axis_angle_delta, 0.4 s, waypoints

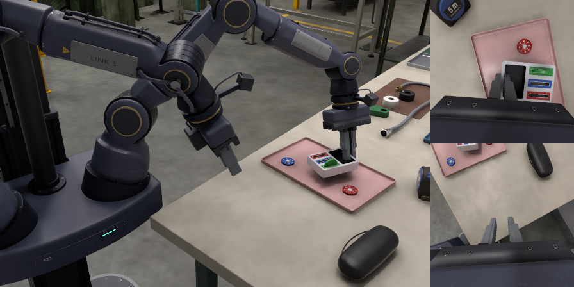R 388 241 187, 10 39 -91, 97 -25 0, 22. L 374 642 52, 33 -9 -94, -26 -97 0, 5. Camera 926 -205 638, -69 52 -50, 61 80 0

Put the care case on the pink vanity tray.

right position: 0.0 0.0 0.0
left position: 0.0 -0.1 -0.3; rotation: -0.91 0.37 -0.19 0.1; gripper: 0.0
